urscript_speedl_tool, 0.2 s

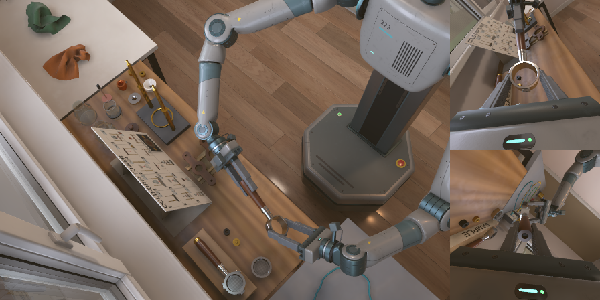R -38 1243 406, 56 22 -80, 53 -83 15, 30. L 53 1277 281, -78 42 47, 63 50 59, 71. Base. Camera 2148, -9 91 41, 100 10 0

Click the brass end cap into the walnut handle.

speedl(in_tool([0.000, 0.001, 0.000, 0.05, -0.02, 2.25]), a=5) # right
rq_move(236) # right
speedl(in_tool([0.000, 0.000, 0.000, 0.00, 0.00, 0.00]), a=5) # left
rq_move(134) # left
set_base([0.000, 0.000, 0.00])
